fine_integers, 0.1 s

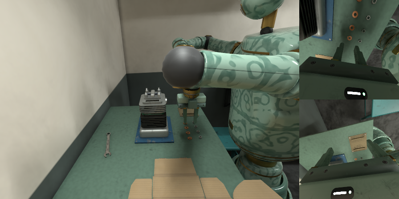R 398 -296 181, 0 0 -100, -99 -16 0, 104. L 341 52 98, 0 0 -100, -99 -14 0, 32. Base. Camera 380 678 458, 20 -90 -38, -98 -19 -6
39821,-29634,18102,23868,-20405,-74,10379,34134,5204,9818,23741,-20515,-8,3249,0,0,0

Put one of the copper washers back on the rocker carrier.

39810,-29630,18109,23868,-20402,-76,10379,33898,5311,5906,23755,-20502,1,3249,-1,3,2
